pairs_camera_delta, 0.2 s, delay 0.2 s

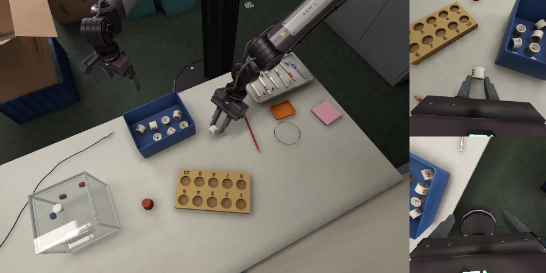R -286 -196 823, 3 43 90, -87 -43 23, 110. L 44 -35 796, -36 72 59, -69 -63 36, 29. Camera 745, -3 -43 -90

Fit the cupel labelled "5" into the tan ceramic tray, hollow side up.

R: position x=+0 y=+0 z=+0 rotation rx=-0.1 ry=+0.0 rz=+0.0 | L: position x=+8 y=+23 z=-26 rotation rx=-2.3 ry=+16.1 rz=+4.5 grip=-9
